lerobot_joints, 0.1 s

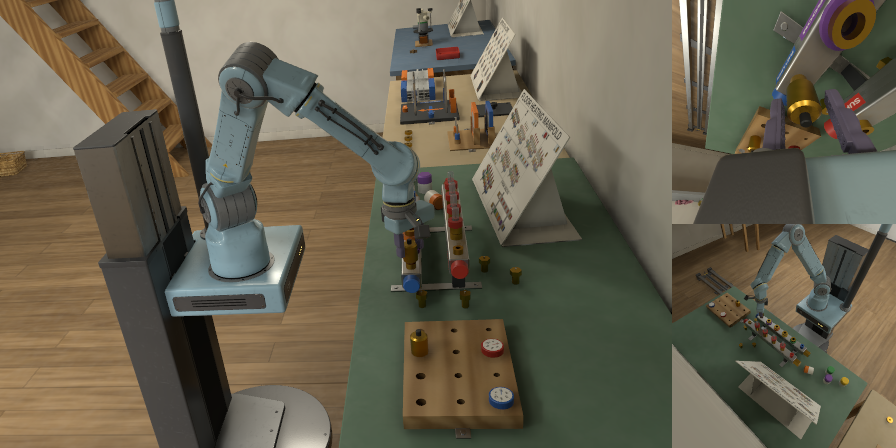R joints 54 31 41 113 -41 54 -144, 475 -177 943, 0 1 -100, 75 66 1, 41. Torso joints 488. Base. Camera 538 -1336 1591, -15 89 -44, 99 11 -11
{"j1.pos": 54.1, "j2.pos": 30.7, "j3.pos": 41.2, "j4.pos": 112.8, "j5.pos": -41.1, "j6.pos": 54.4, "j7.pos": -144.1, "grip.pos": 57, "t1.pos": 487.6, "forward.pos": 0.0, "left.pos": 0.0, "turn_left.pos": 0.0}

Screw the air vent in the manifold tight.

{"j1.pos": 55.9, "j2.pos": 32.4, "j3.pos": 44.4, "j4.pos": 111.6, "j5.pos": -44.4, "j6.pos": 56.5, "j7.pos": -158.4, "grip.pos": 57, "t1.pos": 487.6, "forward.pos": 0.0, "left.pos": 0.0, "turn_left.pos": 0.0}
